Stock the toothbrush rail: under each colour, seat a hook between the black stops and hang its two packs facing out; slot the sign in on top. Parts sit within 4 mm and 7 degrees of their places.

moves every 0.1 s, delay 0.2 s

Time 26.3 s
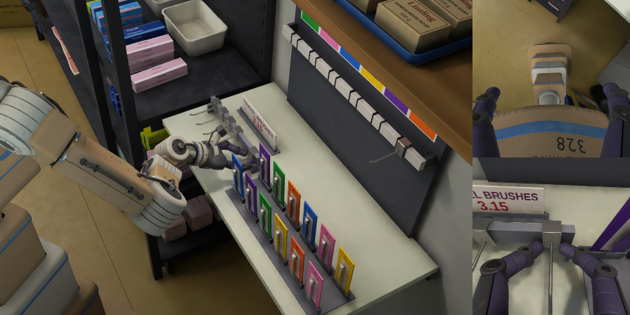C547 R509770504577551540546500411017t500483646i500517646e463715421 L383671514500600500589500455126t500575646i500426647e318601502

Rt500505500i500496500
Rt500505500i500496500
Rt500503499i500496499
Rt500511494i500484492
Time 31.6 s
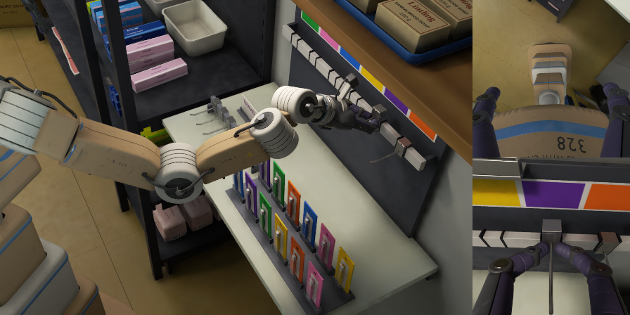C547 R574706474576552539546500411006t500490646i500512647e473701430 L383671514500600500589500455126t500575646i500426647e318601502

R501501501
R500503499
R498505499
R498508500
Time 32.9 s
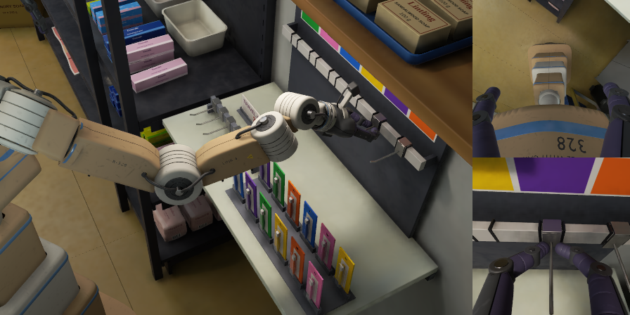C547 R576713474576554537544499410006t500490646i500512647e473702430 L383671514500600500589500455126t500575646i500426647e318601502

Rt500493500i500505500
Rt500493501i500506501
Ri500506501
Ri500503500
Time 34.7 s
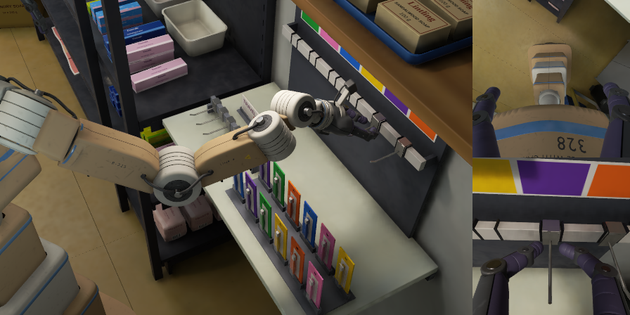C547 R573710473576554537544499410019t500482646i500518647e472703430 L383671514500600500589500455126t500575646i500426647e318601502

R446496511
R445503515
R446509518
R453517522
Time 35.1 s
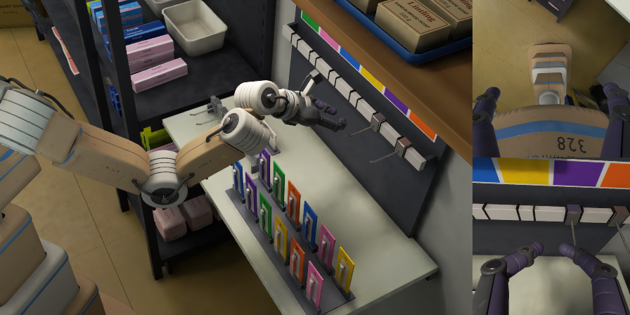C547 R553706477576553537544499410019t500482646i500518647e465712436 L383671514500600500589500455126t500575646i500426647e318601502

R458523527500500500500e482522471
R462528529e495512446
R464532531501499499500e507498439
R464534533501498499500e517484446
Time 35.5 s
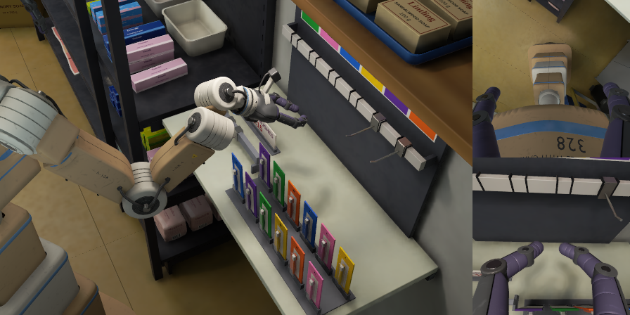C547 R535715487577553536544499410019t500482646i500518647e453723437 L383671514500600500589500455126t500575646i500426647e318601502

R464535533e524476465
R465534532501498500500e526472486
R465534531e524475506
R466532529501499499500e517484523
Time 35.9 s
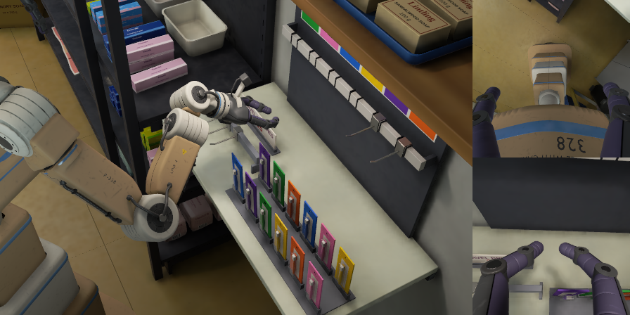C547 R521729501576552538545499411019t500482646i500518647e459718416 L383671514500600500589500455126t500575646i500426647e318601502

R465533528e510493535
R464535529
R465535529501499499500
R470536523
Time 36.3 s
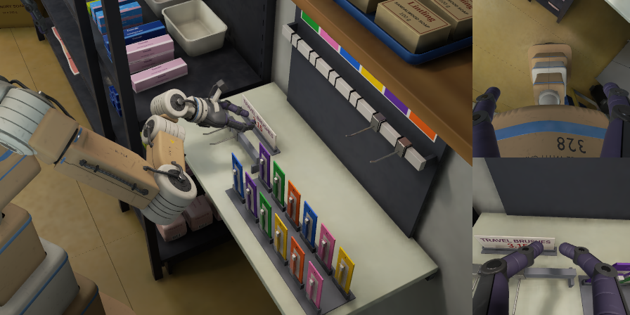C547 R508743513577551539545499411019t500482646i500518647e467710423 L383671514500600500589500455126t500575646i500426647e318601502

R477538516
R487532507
R494523502
R497511499
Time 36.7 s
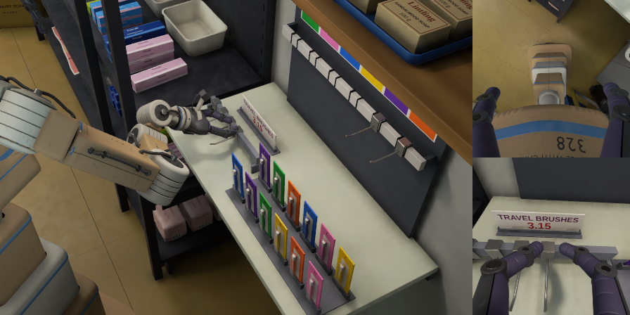C547 R498759522577550540546500411019t500482646i500518647e463714438 L383671514500600500589500455126t500575646i500426647e318601502

R497503499
hold
hold
R499501500
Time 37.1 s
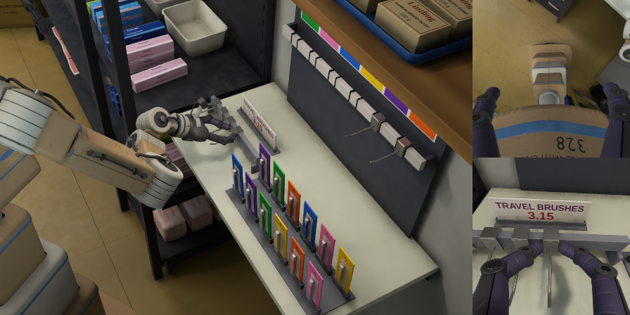C547 R497763522577550540546500411019t500482646i500518647e460717439 L383671514500600500589500455126t500575646i500426647e318601502

R500505499
R501509500
R501511500
R501511501e497502502
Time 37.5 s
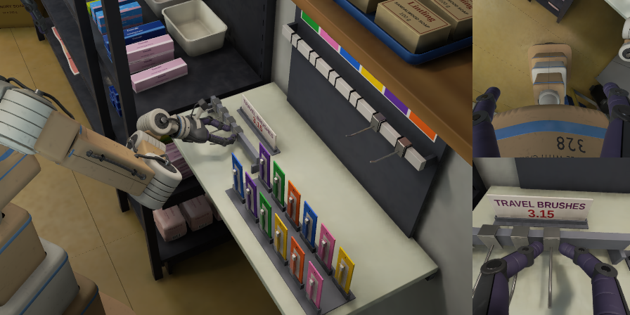C547 R498765523577550540546500411019t500482646i500518647e459718439 L383671514500600500589500455126t500575646i500426647e318601502

R500507501e498501502
R500502500
hold
hold
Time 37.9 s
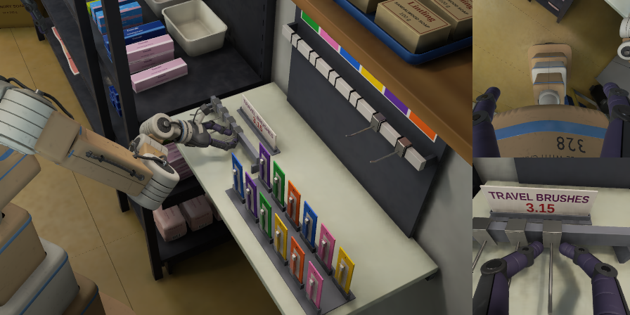C547 R499770523577550540546500411019t500482646i500518647e458719439 L383671514500600500589500455126t500575646i500426647e318601502

Rt500506500i500495500
hold
Rt500506500i500495500
Rt500506500i500495500
Rt500506500i500495500
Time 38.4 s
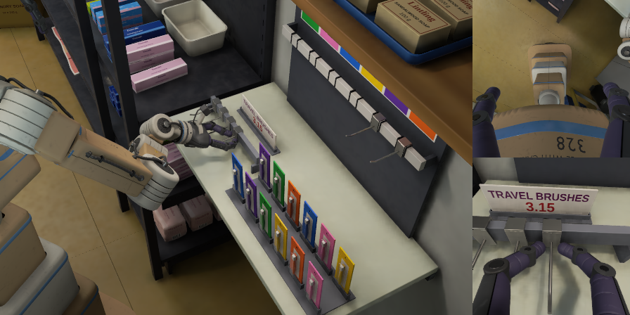C547 R499770523577550540546500411012t500486646i500515647e457719439 L383671514500600500589500455126t500575646i500426647e318601502

Rt500506500i500495500
Rt500505497i500492496
Rt500513493i500480490
Rt500520488i500470482
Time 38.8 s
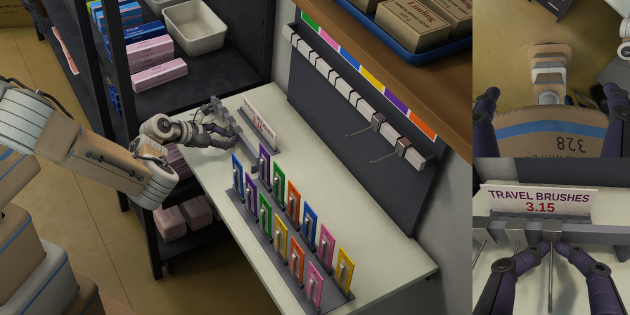C547 R499770523577550540546500411005t500491647i500513648e457719439 L383671514500600500589500455126t500575646i500426647e318601502

Rt500522488i500468481
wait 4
R499498500
hold
hold
R500492500
R499485500
R499477499
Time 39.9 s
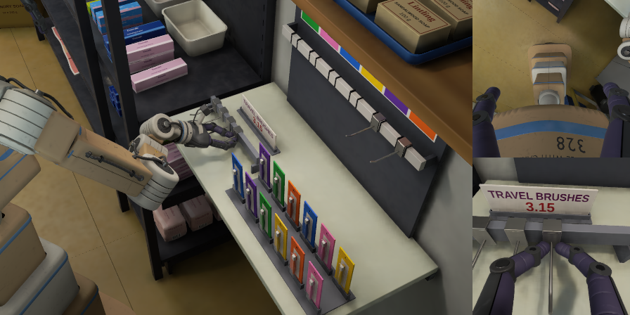C547 R499770523577550540546500411006t500490647i500512647e457719439 L383671514500600500589500455126t500575646i500426647e318601502

R500470499
R506463495
R513458490e519483484
R522459482500500500500
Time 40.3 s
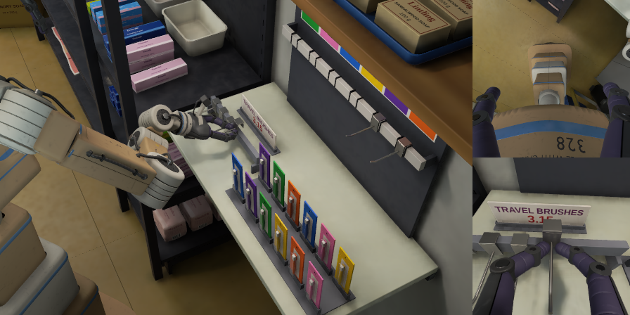C547 R499760523577550540546500411006t500490647i500512647e460716438 L383671514500600500589500455126t500575646i500426647e318601502

R528463476
R531464474
R532464474500500500500
R533464474
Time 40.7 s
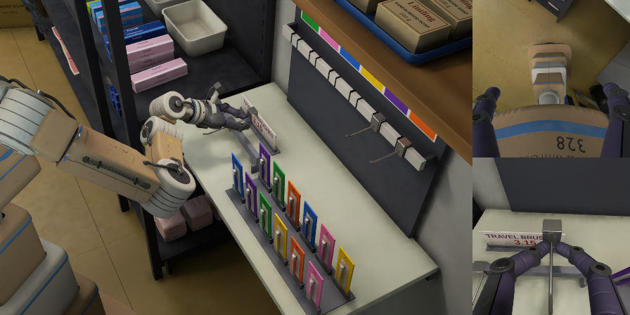C547 R509745515576551540546500411006t500490647i500512647e467711428 L383671514500600500589500455126t500575646i500426647e318601502

R533464474e482517488
R534463473e481519501
R534463472e483518514
R534464472e488513526
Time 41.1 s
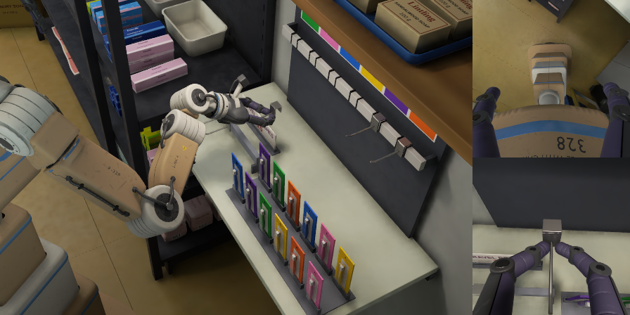C547 R523731505576551540547500411006t500490647i500512647e461716418 L383671514500600500589500455126t500575646i500426647e318601502

R534463473e496504533
R535464474500501500500e506493535
R535467478e516483529
R536473486499500500500e524476516
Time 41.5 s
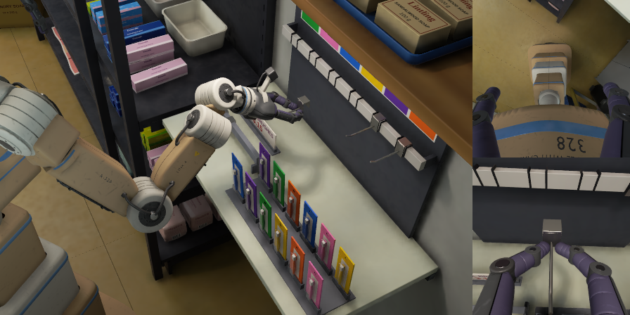C547 R538717493576551540546500411006t500490647i500512647e456722427 L383671514500600500589500455126t500575646i500426647e318601502

R537478494e527472504
R536485503
R533490508
R524494509
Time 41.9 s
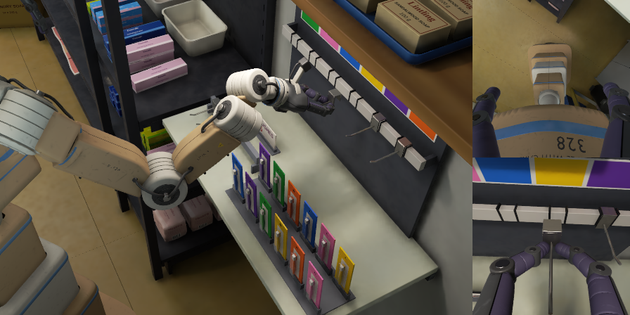C547 R554707489576552540547500412006t500490647i500512647e464713436 L383671514500600500589500455126t500575646i500426647e318601502

R516496506
R507498503
hold
hold
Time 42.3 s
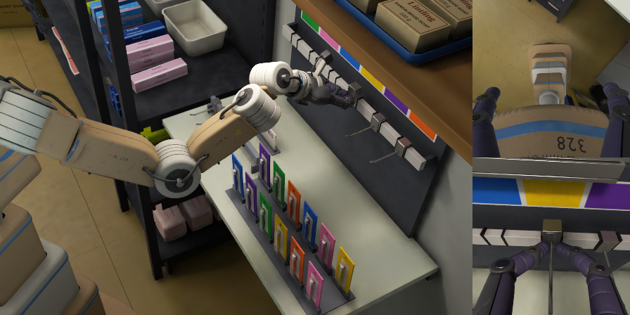C547 R564706493576552540546500411006t500490647i500512647e470705436 L383671514500600500589500455126t500575646i500426647e318601502

hold
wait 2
R499498501500501501500
R501498501499502502500
R502499501
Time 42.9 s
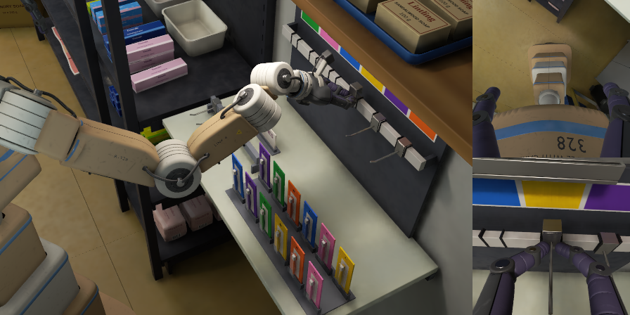C547 R564706493576552540546500411006t500490647i500512647e471704436 L383671514500600500589500455126t500575646i500426647e318601502

R501501501
R499503500
R498506500
R498509500
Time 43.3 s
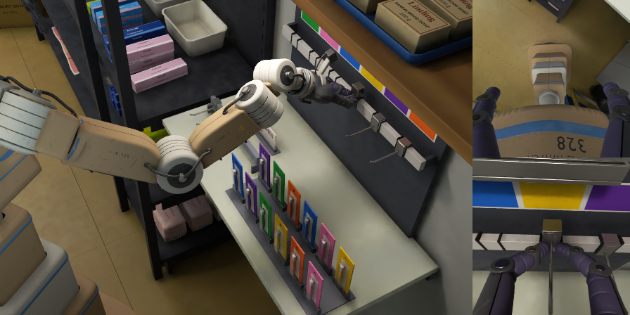C547 R566707493576554538545500411006t500490647i500513647e472703437 L383671514500600500589500455126t500575646i500426647e318601502

R498510499
R498509499
R498507499
hold
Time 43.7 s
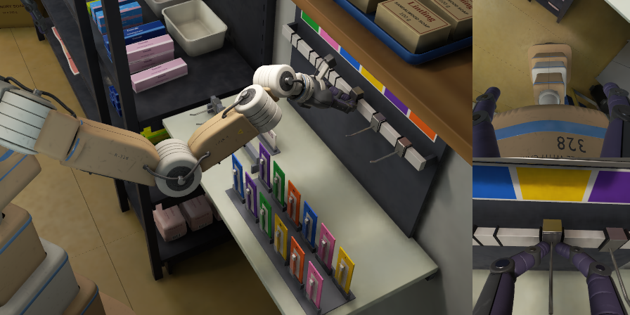C547 R566711493576554538545500411006t500490647i500512647e471704436 L383671514500600500589500455126t500575646i500426647e318601502

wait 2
Rt500519489i500471483
R497498499t500509494i500483491
Rt500497499i500499498
Rt500492500i500505499
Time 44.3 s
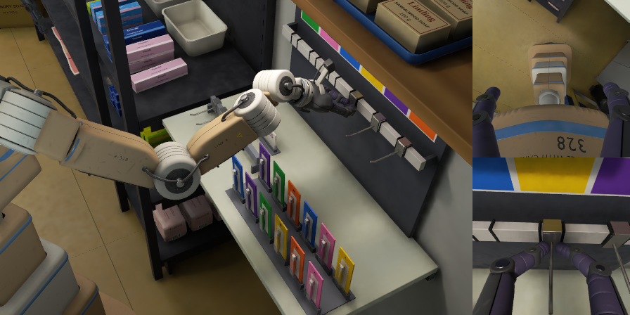C547 R566713493576553538545500411006t500490647i500512647e470705435 L383671514500600500589500455126t500575646i500426647e318601502

Rt500492500i500506500
hold
Rt500498500
Ri500501500
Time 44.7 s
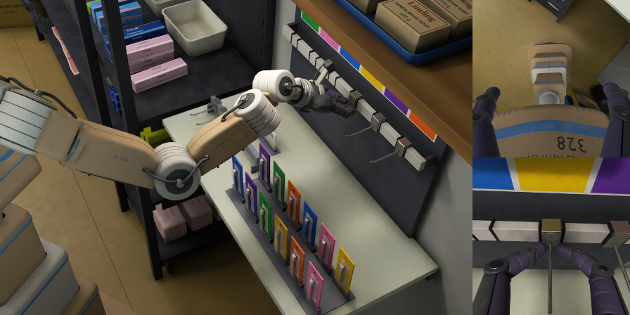C547 R565713493576553538545500411014t500484646i500515646e470705435 L383671514500600500589500455126t500575646i500426647e318601502

Rt500501500
hold
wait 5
R494493497
R490487496
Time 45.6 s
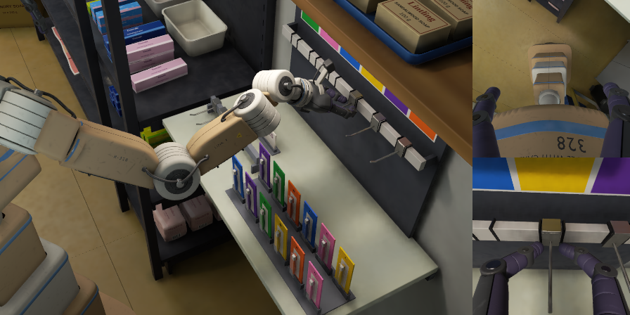C547 R565713493576553538545500411018t500482646i500517646e470705435 L383671514500600500589500455126t500575646i500426647e318601502

R479482497
R469481499e492510505
R457487503e485517507
R449495506e479523510
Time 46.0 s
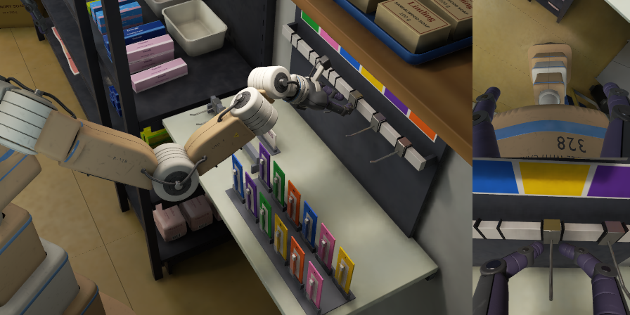C547 R561709492576553538545500411018t500482646i500517646e469707436 L383671514500600500589500455126t500575646i500426647e318601502

R447503510e475524510
R447508513e476522503
R452516518e486515486
R458524523500499500500
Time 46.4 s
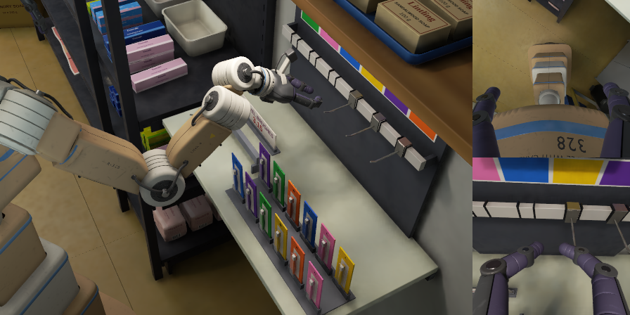C547 R543707495576553538545500411018t500483646i500517646e460716439 L383671514500600500589500455126t500575646i500426647e318601502

R463530526
R466533527501499499500e519484467
R466535527e523477478
R466535527e522475495
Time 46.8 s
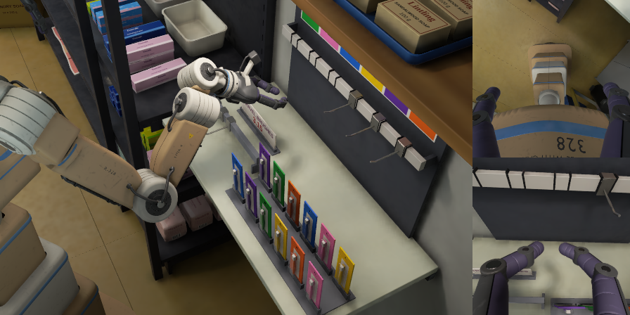C547 R525716504576553538545499411018t500482646i500517646e459719429 L383671514500600500589500455126t500575646i500426647e318601502

R466535527e519477511
R466535526e512484523
R466536526500499499500e502494532
R465536526e493503538
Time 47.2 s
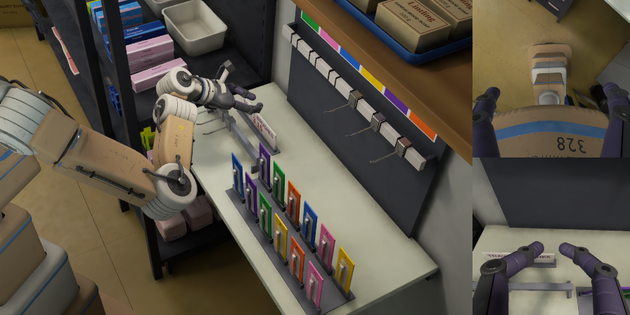C547 R512731516577552538545500411018t500482646i500517646e469708426 L383671514500600500589500455126t500575646i500426647e318601502

R466536525500499499500e486509538
R468535523501499499500e481513534
R475536517e476519524
R483537511
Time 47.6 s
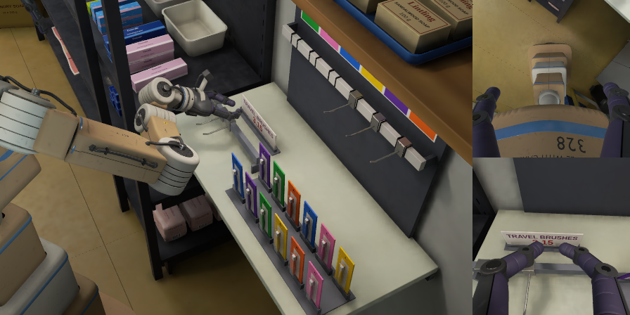C547 R499746527577551539546499411018t500483646i500517646e468707441 L383671514500600500589500455126t500575646i500426647e318601502

R491529504
R496518500
R498507498
R498501499
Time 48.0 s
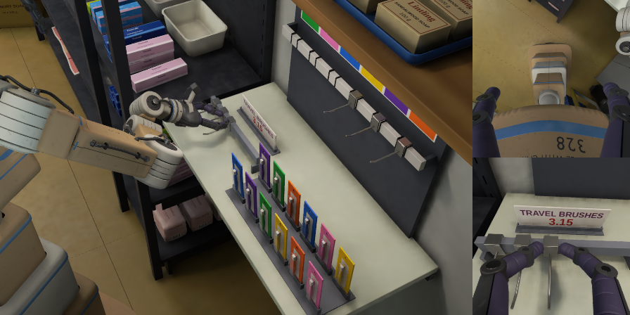C547 R493761532577550540546500411018t500482646i500517646e459714449 L383671514500600500589500455126t500575646i500426647e318601502

hold
hold
R499502500
R499506500
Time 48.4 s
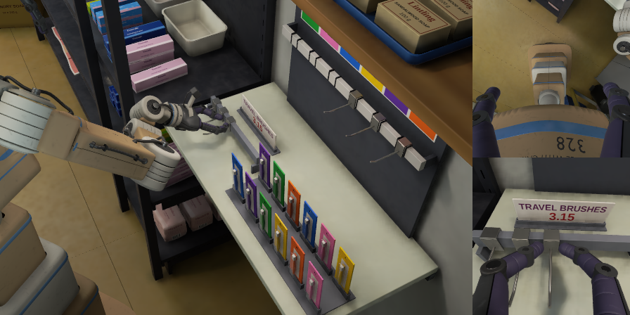C547 R492763532577550540546500411018t500482646i500517646e458715449 L383671514500600500589500455126t500575646i500426647e318601502

R500509500e490510499
R501511500e489510499
R501510500e492507500
R501506500500499500500e495503500
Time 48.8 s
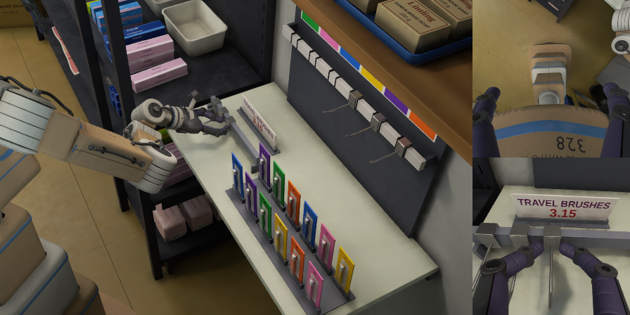C547 R493767533577550540546500411018t500482646i500517646e456717449 L383671514500600500589500455126t500575646i500426647e318601502

R500502500
hold
hold
Rt500504500i500495500
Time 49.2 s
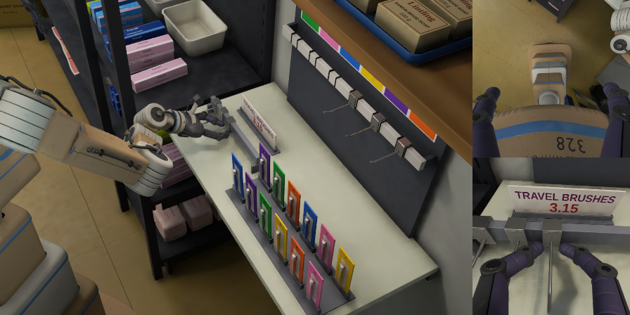C547 R494770533576550540547500412018t500482646i500517646e454719448 L383671514500600500589500455126t500575646i500426647e318601502

hold
Rt500504500
Rt500504500i500495500
Rt500504500i500495500
Rt500504500i500495500
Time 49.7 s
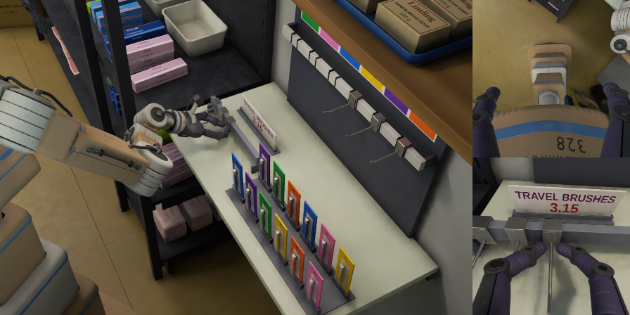C547 R494770533576550541547500412011t500486646i500513647e454719448 L383671514500600500589500455126t500575646i500426647e318601502

Rt500501500i500499500
Rt500508496i500487494
Rt500515492i500476487
Rt500521488i500469481
Rt500521489
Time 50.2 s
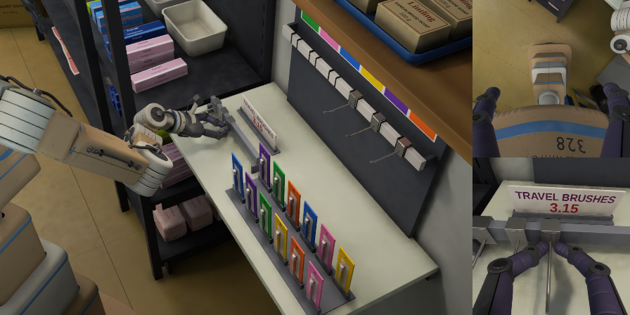C547 R494770533576550541547500412006t500489646i500511647e454719448 L383671514500600500589500455126t500575646i500426647e318601502

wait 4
R499498500
R500498500
hold
hold
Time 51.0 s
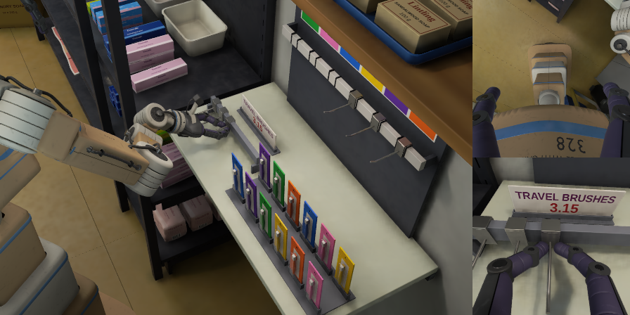C547 R494770533576550541547500412006t500489646i500511647e454719448 L383671514500600500589500455126t500575646i500426647e318601502

R500492500
R499485500
R499475500
R501468498
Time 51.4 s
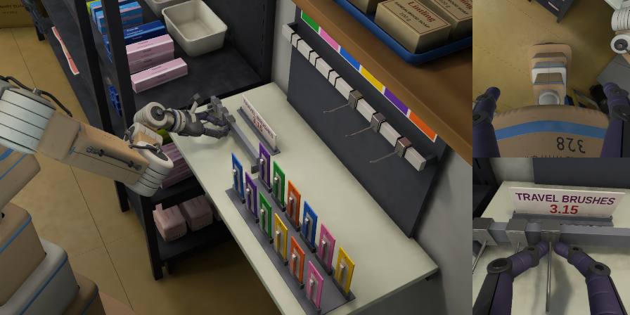C547 R494769533576551540547500412006t500489646i500511647e454719448 L383671514500600500589500455126t500575646i500426647e319601502

R508460494
R516455489e522483487
R524455483499501500500e521486478
R530459479e514493472
